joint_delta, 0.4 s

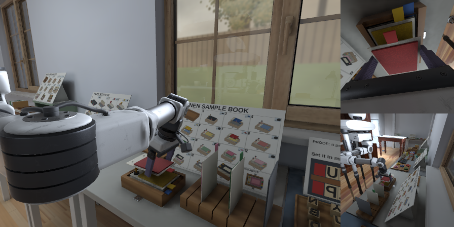R joints 88 90 -91 110 -73 84 -75, 630 -191 87, -2 31 -95, -100 -9 -1, 100. Torso joints 605. Base. Camera 222 -593 392, 74 64 -21, 65 -76 -1

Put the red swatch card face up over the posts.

R503495498474502508467496 B500500500
